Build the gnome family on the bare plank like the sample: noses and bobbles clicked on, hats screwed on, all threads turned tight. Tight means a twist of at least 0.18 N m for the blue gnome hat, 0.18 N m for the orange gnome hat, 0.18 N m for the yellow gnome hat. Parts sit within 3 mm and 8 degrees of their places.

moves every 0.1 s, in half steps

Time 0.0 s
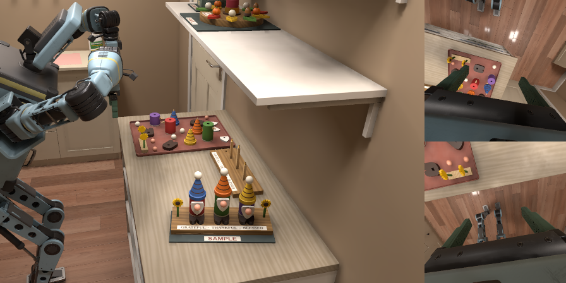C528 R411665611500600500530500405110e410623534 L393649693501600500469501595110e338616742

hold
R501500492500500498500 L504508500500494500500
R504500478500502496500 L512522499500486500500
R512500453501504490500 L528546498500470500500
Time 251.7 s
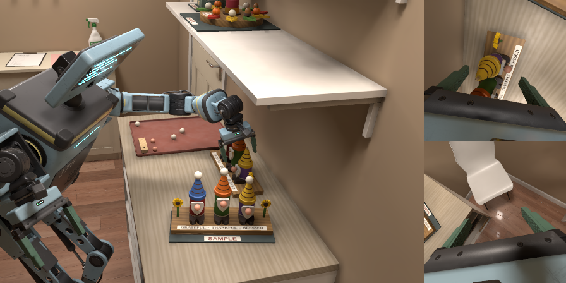C528 R424664421550582472451500413110e334661415 L536695587525597507407526473110e474667638

hold
L500500500
hold
hold
L500504500
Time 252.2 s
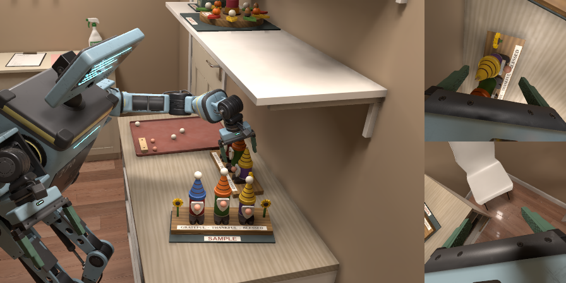C528 R424664421550582472451500413110e334661415 L536696587525597507407526473110e474667638

L502508500
L504518502
L506528502
L508536503
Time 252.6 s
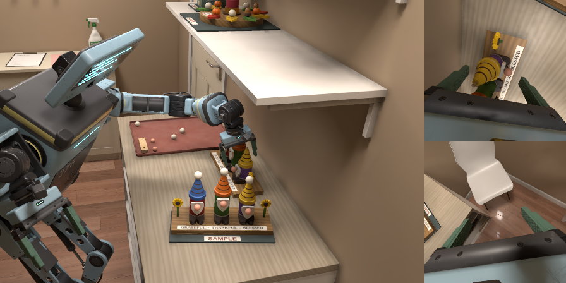C528 R424664421550582472451500413110e334661415 L537700587525597507407526473110e474668638

L510540503
L508536503
L506526502
L504514502
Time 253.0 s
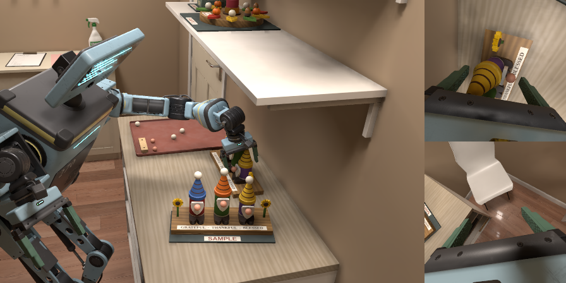C528 R424664421550582472451500413110e334661415 L539707588525597507407526473110e473671638

L502508500
hold
hold
L500498500500500500460
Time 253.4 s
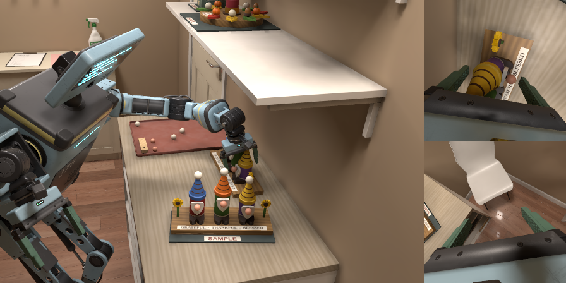C528 R424664421550582472451500413110e334661415 L539708588525597507407526473109e473672638

hold
hold
hold
hold
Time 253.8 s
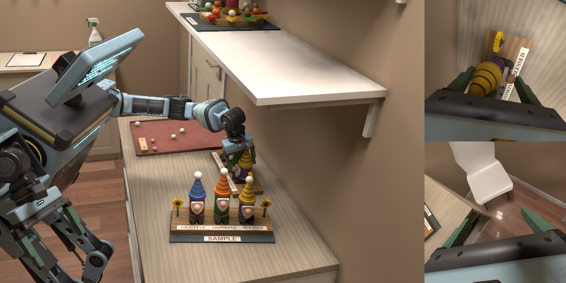C528 R424664421550582472451500413110e334661415 L539708588524597507407525473088e473672638

hold
hold
hold
hold
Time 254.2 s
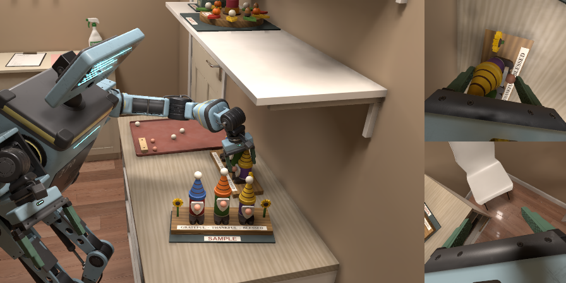C528 R424664421550582472451500413110e334661415 L539708588524597507407525473088e473672638

hold
hold
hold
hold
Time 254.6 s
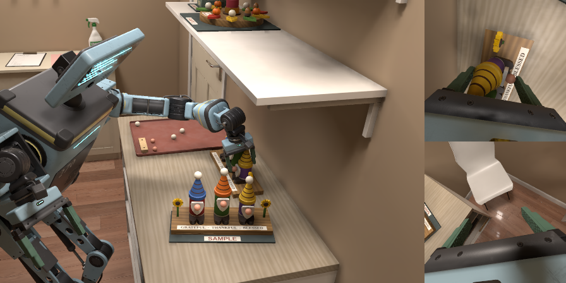C528 R424664421550582472451500413110e334661415 L539708588524597507407525473088e473672638

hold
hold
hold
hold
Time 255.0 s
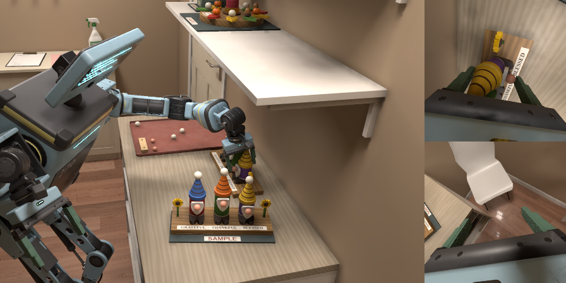C528 R424664421550582472451500413110e334661415 L539708588524597507407525473088e473672638

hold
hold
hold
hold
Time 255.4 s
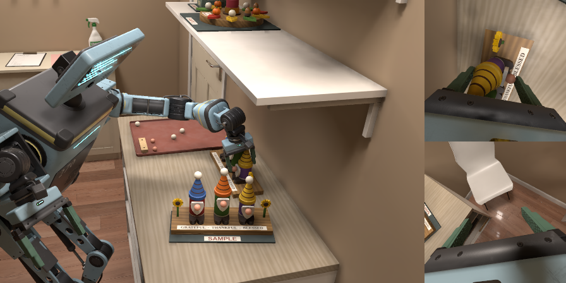C528 R424664421550582472451500413110e334661415 L539708588524597507407525473088e473672638

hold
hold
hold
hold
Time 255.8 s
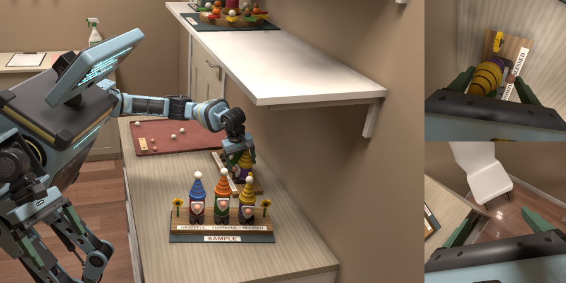C528 R424664421550582472451500413110e334661415 L539708588524597507407525473088e473672638

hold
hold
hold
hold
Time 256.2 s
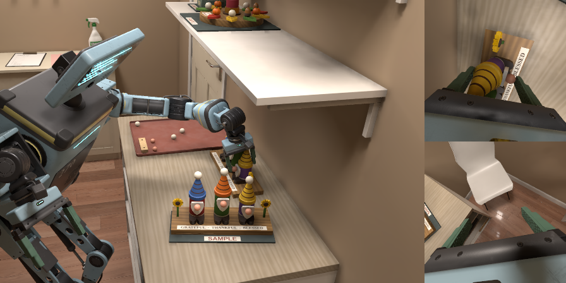C528 R424664421550582472451500413110e334661415 L539708588524597507407525473088e473672638

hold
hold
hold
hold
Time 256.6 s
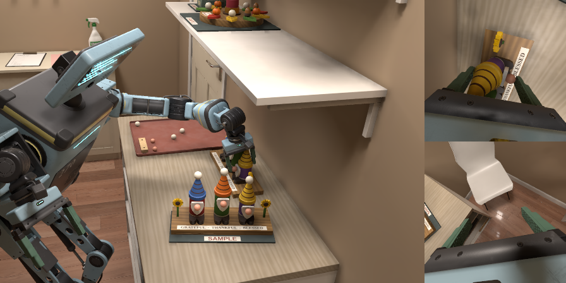C528 R424664421550582472451500413110e334661415 L539708588524597507407525473088e473672638

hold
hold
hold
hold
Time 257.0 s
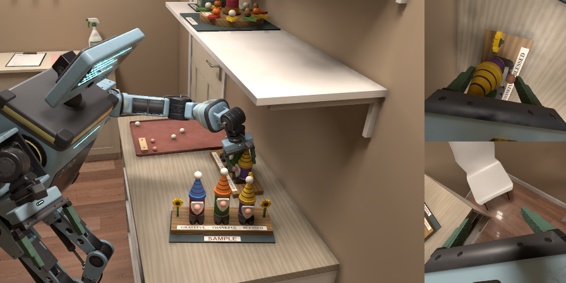C528 R424664421550582472451500413110e334661415 L539708588524597507407525473088e473672638

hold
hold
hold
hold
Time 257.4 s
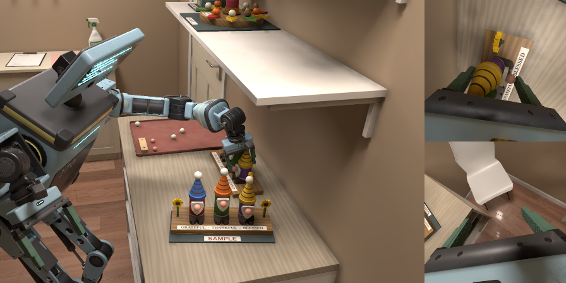C528 R424664421550582472451500413110e334661415 L539708588524597507407525473088e473672638

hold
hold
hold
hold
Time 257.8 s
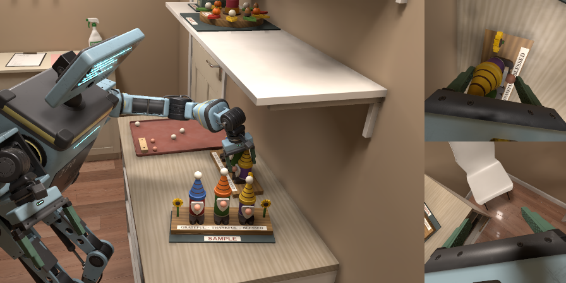C528 R424664421550582472451500413110e334661415 L539708588524597507407525473088e473672638

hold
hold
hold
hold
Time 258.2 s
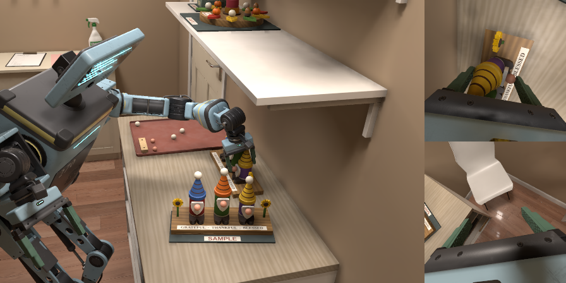C528 R424664421550582472451500413110e334661415 L539708588524597507407525473088e473672638

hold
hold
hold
L500500500500500500519
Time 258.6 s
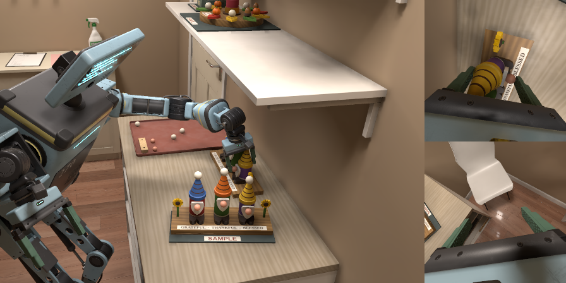C528 R424664421550582472451500413110e334661415 L539708588524597507407525473088e473672638

hold
L500500500
hold
hold
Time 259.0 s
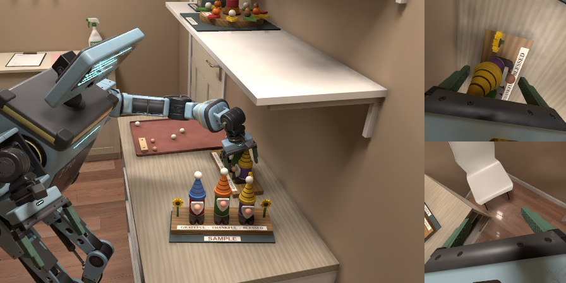C528 R424664421550582472451500413110e334661415 L539708588524597507407525473107e473672638

L500500500
hold
hold
hold
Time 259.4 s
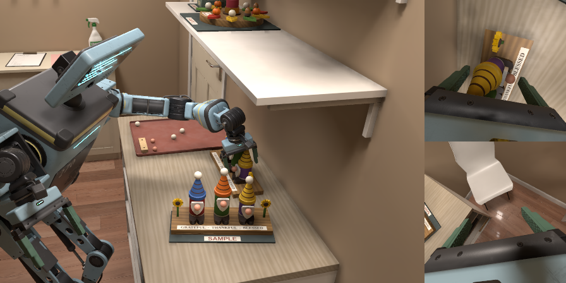C528 R424664421550582472451500413110e334661415 L539708588524597507407525473107e473672638

hold
L500488500
L500470500
L496442502500502500500
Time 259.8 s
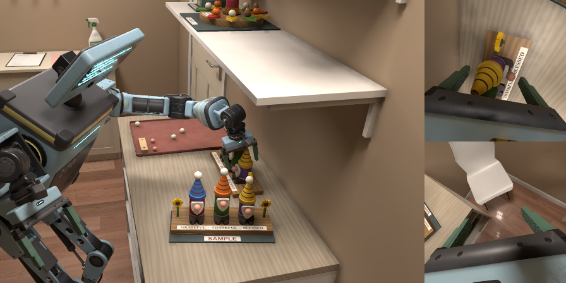C528 R424664421550582472451500413110e334661415 L539703588524597507407525473107e473670637

L489420507500506504500
L469408519501514510500e499446518
L448414532499524518500e489426543
L424434548498536526500e475428566
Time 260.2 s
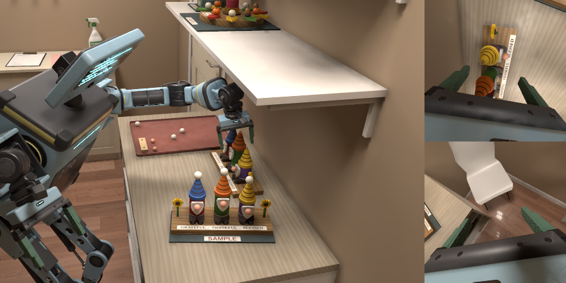C528 R424664421550582472451500413110e335662415 L530684593516599504402517487107e473658642

L403464560497544532460e462442581
L389500567493552535460e450464596
L383528570489554537460e443488595
L383542570485554537460e439510589
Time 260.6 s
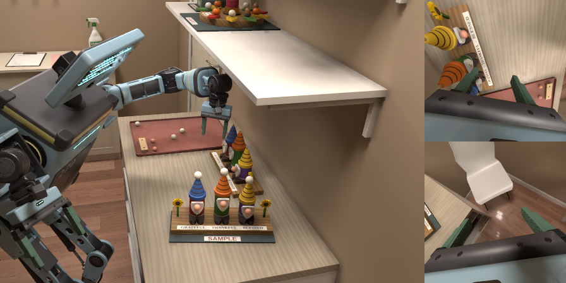C528 R424664421550582472451500413110e334662415 L506685608491600497404492526064e463650662

L385548567483554535460e435524584
L387556567479552534472e436534573
L387552567475552532500e426532572
L385552567471552532500e421528567
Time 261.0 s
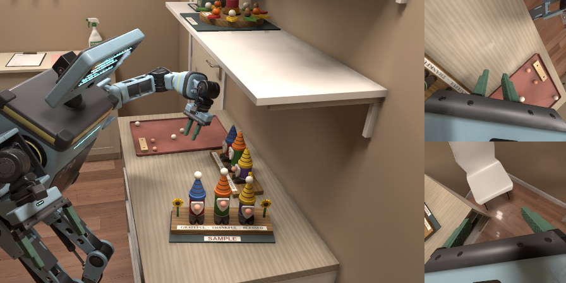C528 R424664421550582472451500413110e334662415 L482696622466593490425479563029e448656679

L385550567468550531500
L385552567466548529500
L389550567462544527500
L397546563462540525500
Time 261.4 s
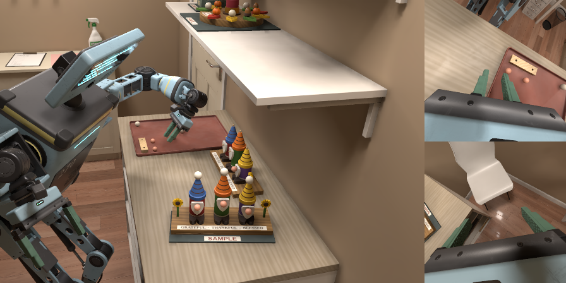C528 R424664421550582472451500413110e334662415 L458707637443580483456488589029e429660691

L408540556466534521500
L433528540475524516500
L462516523485514509500
L481508512492508505500
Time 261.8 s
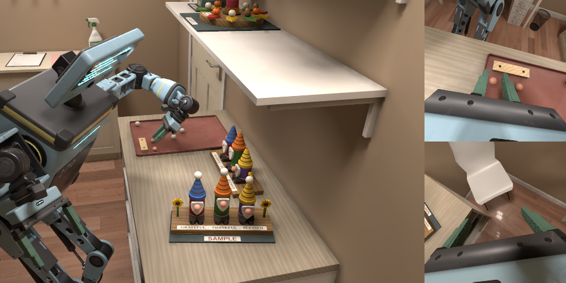C528 R424664421550582472451500413110e334662415 L445713645432571480472500596029e418659695

hold
hold
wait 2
L500502500
L500504500
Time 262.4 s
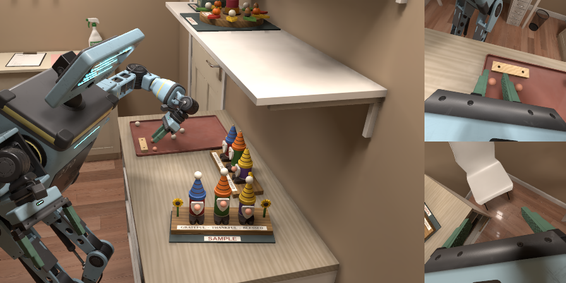C528 R424664421550582472451500413110e334661415 L444713645432571481473500596029e418659695

L500506502
hold
L500502500
hold
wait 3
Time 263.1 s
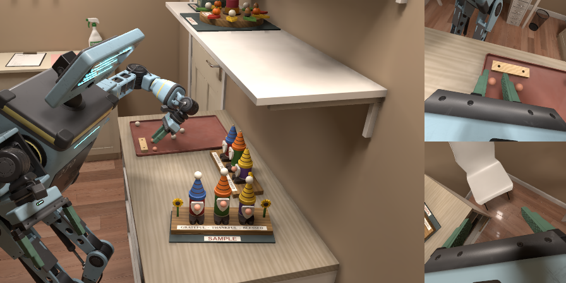C528 R424664421550582472451500413110e334661415 L444714645432571481473500596029e418659695

L498504500
L498510500
L500522500
L500532498
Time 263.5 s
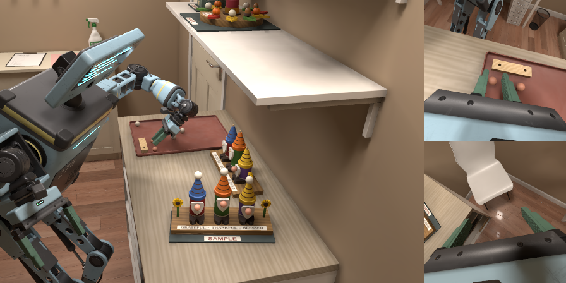C528 R424664421550582472451500413110e334661415 L444717645432571481473500596029e418659695

L498538500
L500540500
L500530500
L500518500
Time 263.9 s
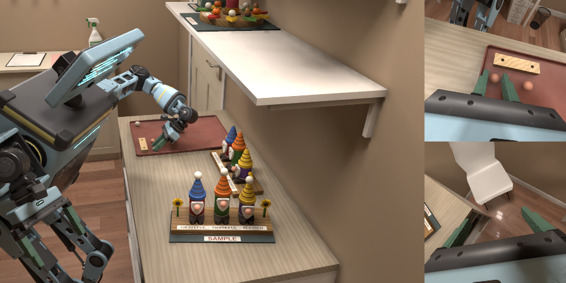C528 R424664421550582472451500413110e334662415 L444725645432570481473500596029e420661694

L500508500
hold
hold
L500500500500500500483
hold
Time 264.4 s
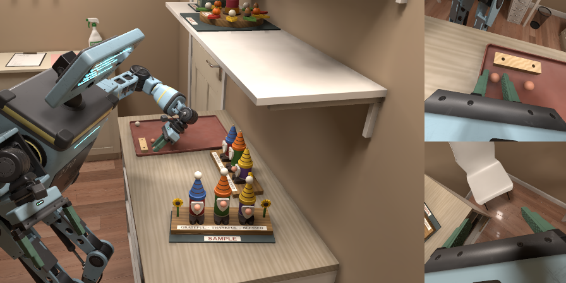C528 R424664421550582472451500413110e334662415 L444725645432571481473500596025e421661694

hold
hold
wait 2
L504490498500500496500
L511478493501500492500
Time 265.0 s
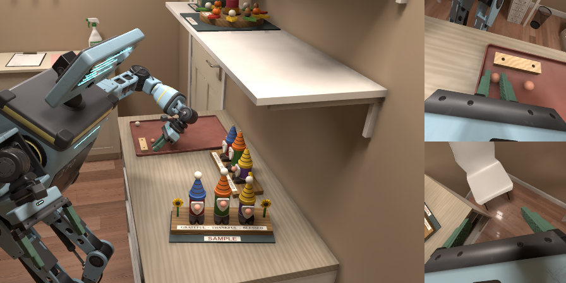C528 R424664421550582472451500413110e334662415 L445724645433571481473500596021e420661694

L530468479507500481500
L553464466511500467500
L576470452514500453500
L596478442517500442500
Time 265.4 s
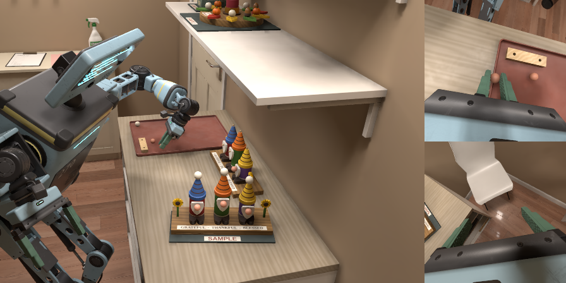C528 R424664421550582472451500413110e334661415 L456717638452586487473499596021e423660693

L605484437519500436500
L607488435519500434500e562500471
L609488435519500432500e565498465
L607486435519500432500e567500460
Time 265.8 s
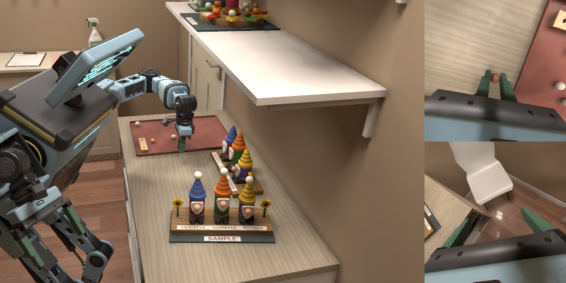C528 R424664421550582472451500413110e334661415 L479714624499600500472499596021e437660687

L607484435519500434500
L607482437519500434500
L603482439519500436500
L598482442519500438500
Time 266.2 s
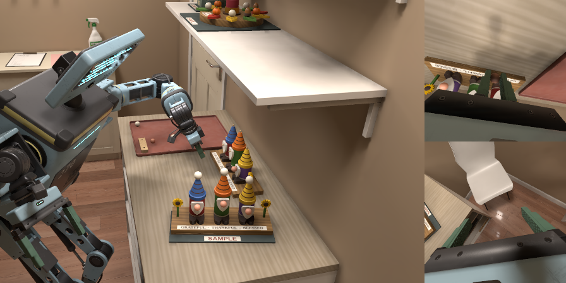C528 R424664421550582472451500413110e335662415 L502710609546588514471500596021e453663675

L581484455514500451500
L562488473509502467500
L541494491507502481500
L524500502
